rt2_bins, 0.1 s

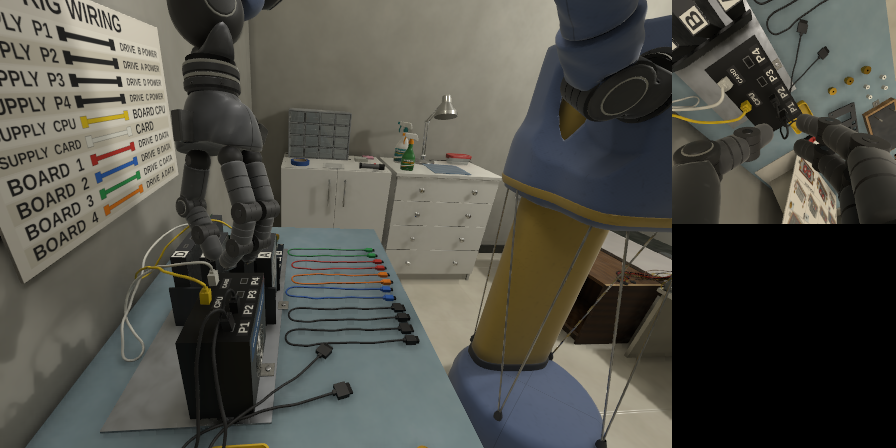R 454 -1003 1046, 26 7 -96, 52 83 20, 23, tips 0 -23 176, 15 22 178, -15 22 178. Base. Camera 787 -902 1231, -91 9 -41, 7 100 7

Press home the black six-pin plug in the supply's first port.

0 128 128 128 128 128 128 217 128 128 128 128 128 128 128 128 128 128 128 128
